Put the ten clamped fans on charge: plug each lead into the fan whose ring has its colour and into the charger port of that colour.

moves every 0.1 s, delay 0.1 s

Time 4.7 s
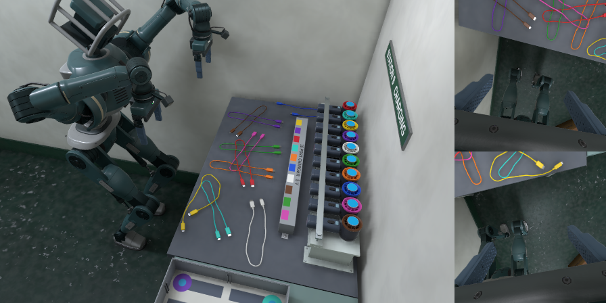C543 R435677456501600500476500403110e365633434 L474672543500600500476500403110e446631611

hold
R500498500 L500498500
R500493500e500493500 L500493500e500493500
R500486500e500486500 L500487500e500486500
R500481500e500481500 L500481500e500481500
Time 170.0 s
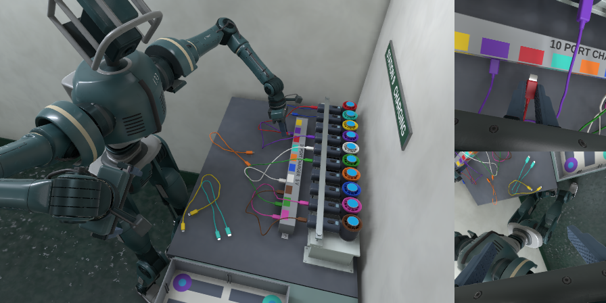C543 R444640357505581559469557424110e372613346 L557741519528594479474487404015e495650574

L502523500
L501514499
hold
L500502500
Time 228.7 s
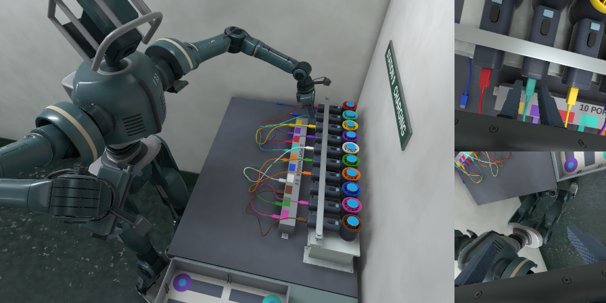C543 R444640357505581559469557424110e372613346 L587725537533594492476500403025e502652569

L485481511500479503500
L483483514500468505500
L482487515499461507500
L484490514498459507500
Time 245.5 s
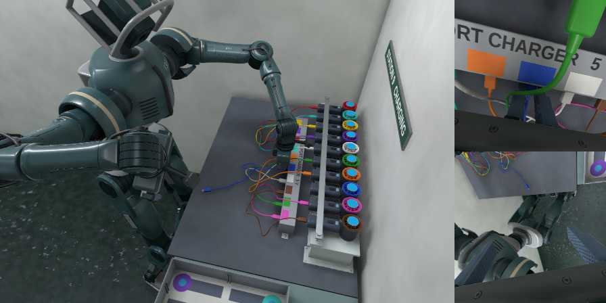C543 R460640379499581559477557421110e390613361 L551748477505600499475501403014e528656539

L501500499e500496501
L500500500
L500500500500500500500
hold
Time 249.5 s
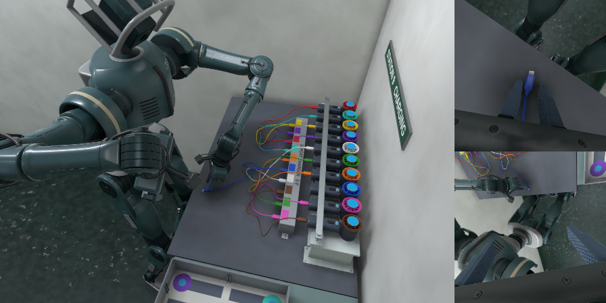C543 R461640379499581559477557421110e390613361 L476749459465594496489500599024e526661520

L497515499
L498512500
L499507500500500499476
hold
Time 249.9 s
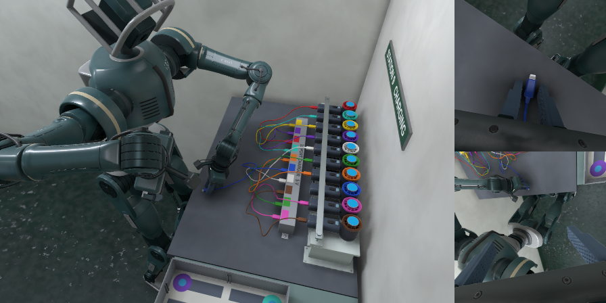C543 R461640379499581559477557421110e390613361 L476754459465594497490499599022e525664518

L500502499499500500500
hold
hold
hold
L503498499
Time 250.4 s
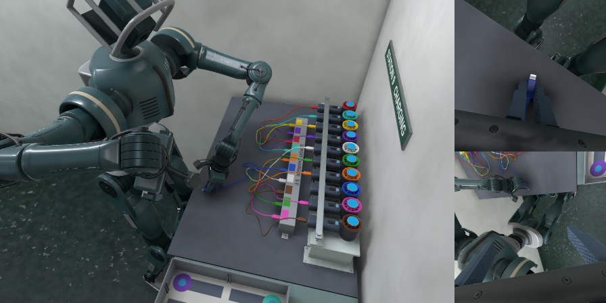C543 R461640379499581559477557421110e390613361 L475754459465594497490500600012e525664518

L507493499500499500500
L512484501500496500500
L516476501500491500500
L522473497500480500500e506480521
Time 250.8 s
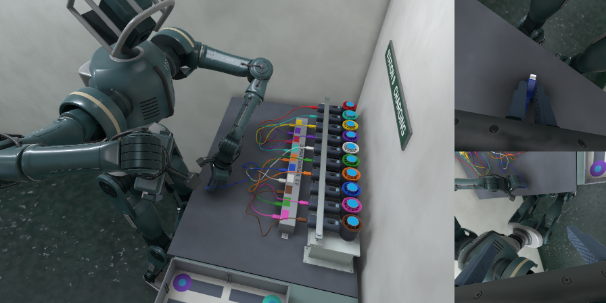C543 R461640379499581559477557421110e390613361 L480748459466594494483500599012e527660523

L528475492500469500500e505479522
L532478489500461501500e503484522
L535481488500457501500e502487521
L537484488500456500500e501489516
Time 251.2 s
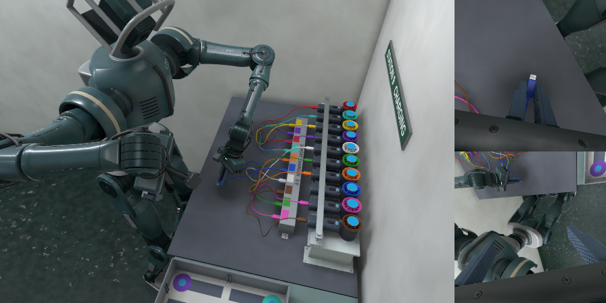C543 R461640379499581559477557421110e390613361 L494738455474594477434500575012e528653532

L537484487500455500500e501490513
L537485488500455500500e500492506
L538486489500456500500e500493503
L539486490500455500500e500494498
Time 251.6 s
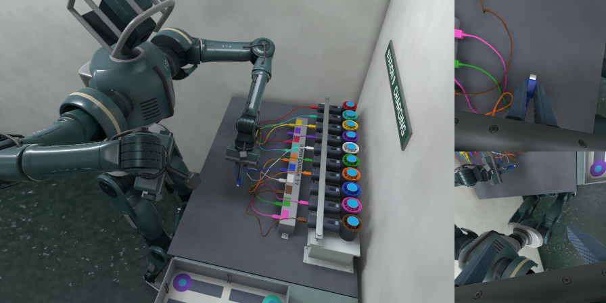C543 R461640379499581559477557421110e390613361 L508732450491594467403500526012e529650535

L539487490500455500500e500498494
L540487490499455500500e500498490
L539488491499455500500e500498485
L539490492500455501500e500499483
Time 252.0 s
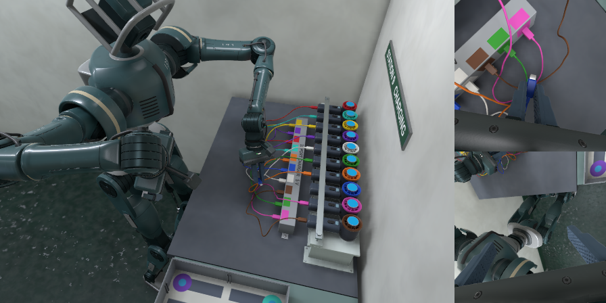C543 R461640379499581559477557421110e390612360 L527726445517594469412500453012e529648531

L540491492500455501500e499501477
L540495493500457500500e498502475
L538499494500460500500e497503473
L536504494499470500500
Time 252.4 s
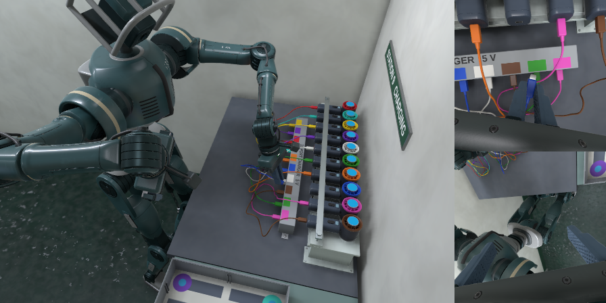C543 R461640379499581559477557421110e390612361 L545724441531594486458500409012e528649521

L533507494499481500500
L528508495500491499500
L521507495500497499500
L514504496
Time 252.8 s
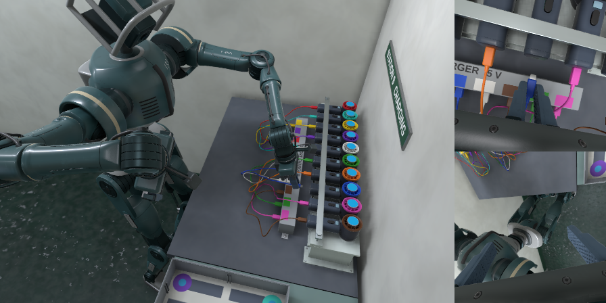C543 R461640379499581559477557421110e390613361 L557727439534594492476500403012e526653514

L509501498
L504500499
hold
hold
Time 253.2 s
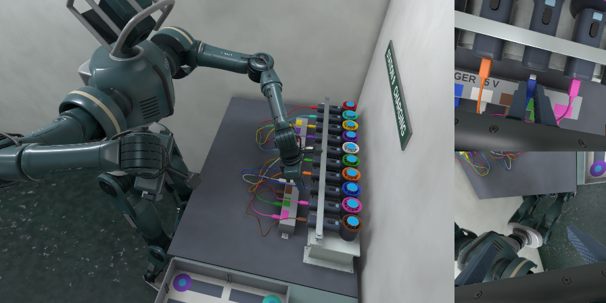C543 R461640379499581559477557421110e390613361 L559727438534594491475500403012e526653513

hold
L502500500
L505500500
L505500500
L504500500
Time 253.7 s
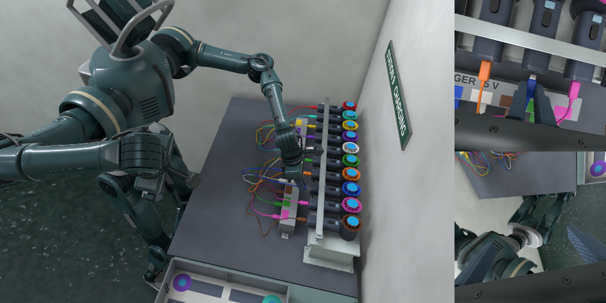C543 R461640379499581559477557421110e390613361 L560727438534594491475500403012e526654513

L504500499
L506499498
L507499498500500499500
L509500498
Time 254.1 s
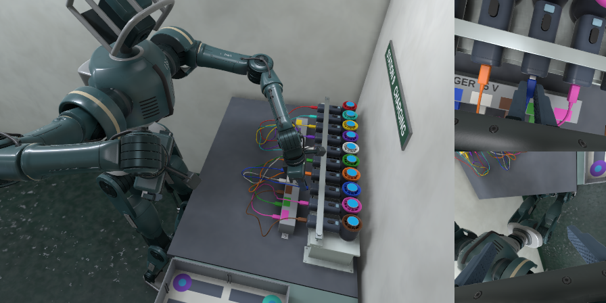C543 R460640379499581559477557421110e390613361 L561727438533594492475500403012e525654512

L511500498499500497500
L512500497
hold
hold
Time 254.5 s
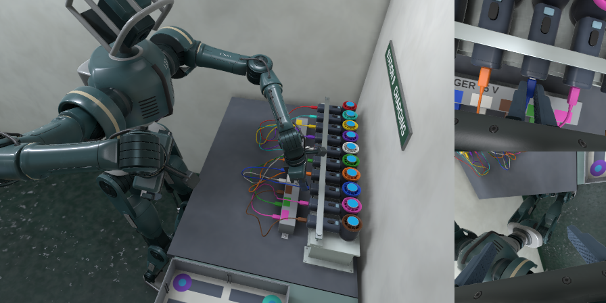C543 R460640379499581559477557421110e390613361 L563727437533594492476501403012e525654511

hold
L503499499499501499500
L500499500
L499499500
L499499500500500500500
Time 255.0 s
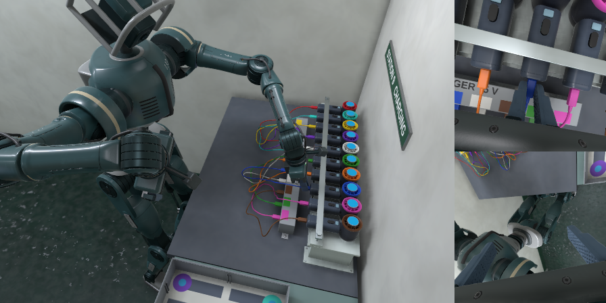C543 R461640379499581559477557421110e390613361 L563727438534594492475500403012e526654512

hold
hold
L499499500500500500510
L499499500500500500507
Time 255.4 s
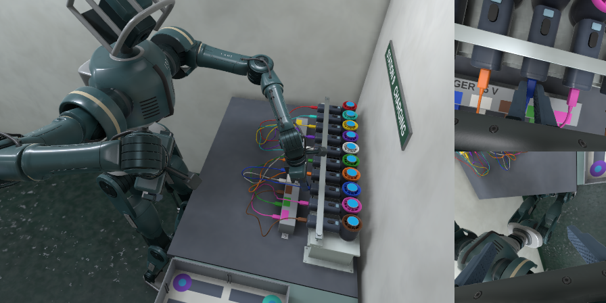C543 R461640379499581559477557421110e390613361 L563727437534594492475500403012e525654512

hold
hold
L500499501500500500506
L497493501e501492504
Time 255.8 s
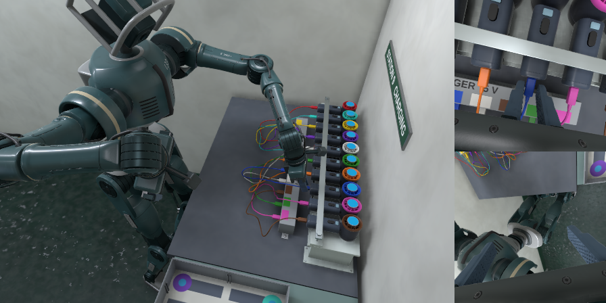C543 R461640379499581559477557421110e390613361 L562727437534594492475500403019e525654512

L492485503e503488506
L478476509e505483516
L464472516e506479526
L455473521e504477528
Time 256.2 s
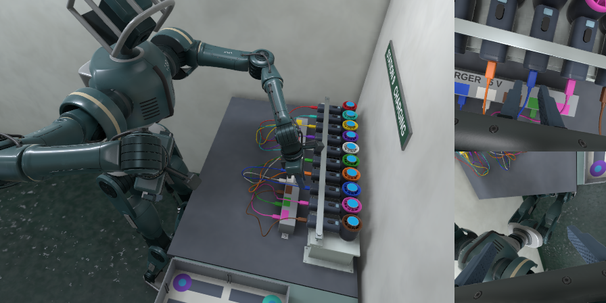C543 R461640379499580559477558421110e390613361 L556719440534594492475500403025e527647519

L450478524500500500535
L447481525
L448481525
L452485524e500488515
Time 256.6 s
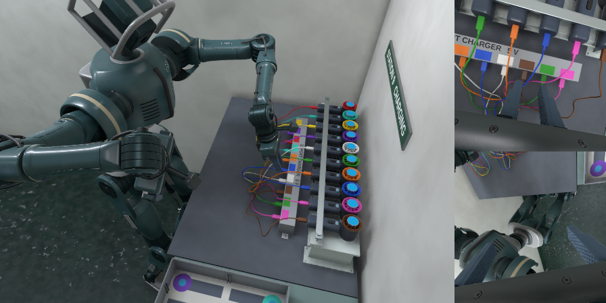C543 R461640379499581559477557421110e390614361 L534710451534594491475500403025e528640529

L460487520e500488511
L472491513
L482495508
L492498504
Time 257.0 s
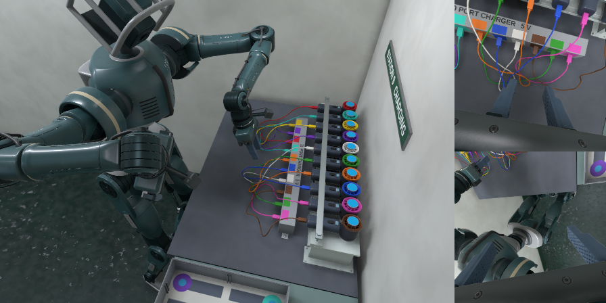C543 R460640379499581559477557421110e390613361 L520704459534594491475500403050e528637532

hold
L500500500
hold
hold
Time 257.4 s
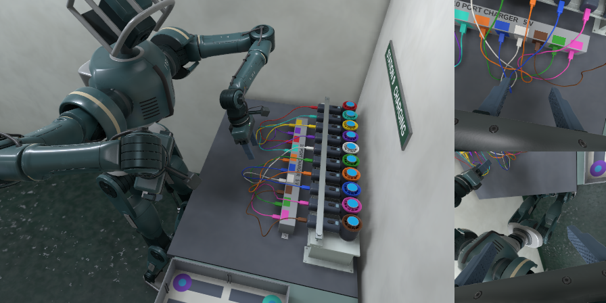C543 R461640379499581559477557421110e390613361 L518704459534594492475500403060e528637532

hold
hold
hold
hold
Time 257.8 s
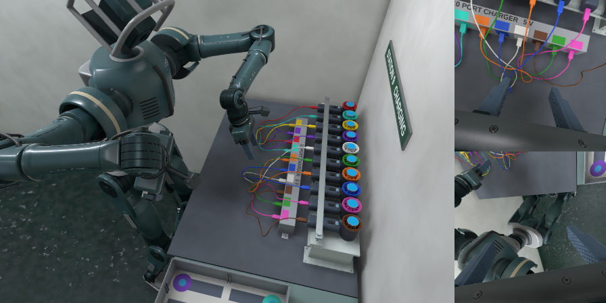C543 R461640379499581559477557421110e390613361 L518704459534594492475500403060e528637532

hold
hold
hold
hold
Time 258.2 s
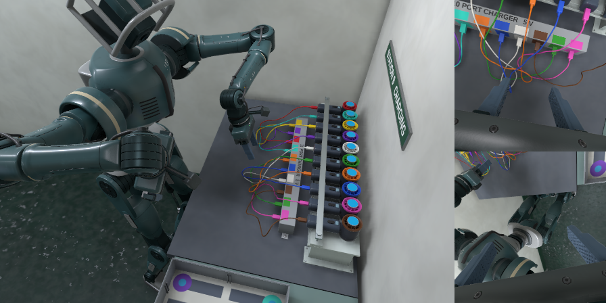C543 R461640379499581559477557421110e390613361 L518704459534594492475500403060e528637532

done
